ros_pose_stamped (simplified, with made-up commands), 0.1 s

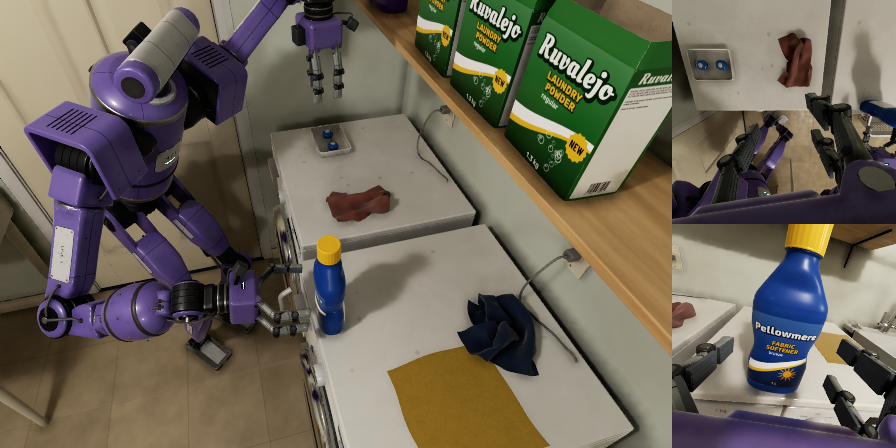R 615 -144 113, 76 63 -14, 64 -77 0, 128. L 424 243 386, 0 0 -100, 84 -54 0, 72. Camera 933 -563 871, -35 60 -72, 87 50 0
right_pose: {position: {x: 0.6149, y: -0.1444, z: 0.1135}, orientation: {x: -0.710, y: -0.257, z: -0.617, w: 0.224}}
right_gripper: {position: 0.1279}
left_pose: {position: {x: 0.4235, y: 0.2425, z: 0.3859}, orientation: {x: -0.878, y: -0.478, z: 0.002, w: 0.001}}
left_gripper: {position: 0.0716}

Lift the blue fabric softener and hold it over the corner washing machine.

right_pose: {position: {x: 0.6313, y: -0.1327, z: 0.1075}, orientation: {x: -0.710, y: -0.256, z: -0.617, w: 0.224}}
right_gripper: {position: 0.1280}
left_pose: {position: {x: 0.4237, y: 0.2426, z: 0.3860}, orientation: {x: -0.878, y: -0.478, z: 0.002, w: 0.001}}
